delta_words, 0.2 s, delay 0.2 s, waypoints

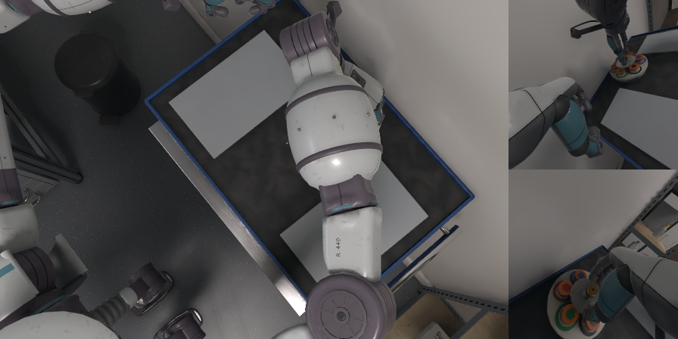R 209 936 302, 1 100 0, 86 -1 -50, 58, tips 18 14 153, 34 92 155, 9 93 154. L -34 886 492, 0 100 1, -100 0 -7, 25, tips 24 -27 133, 25 -90 135, 9 -54 93. Base. Camera 1042, 0 99 17, 100 0 0

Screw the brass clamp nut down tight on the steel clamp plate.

R right 1 up 2 tipaway 0 close 9t503509500i500500500m500500500 L down 1 tipaway 0 close 1t500501500i501500500m500500500 B500500500
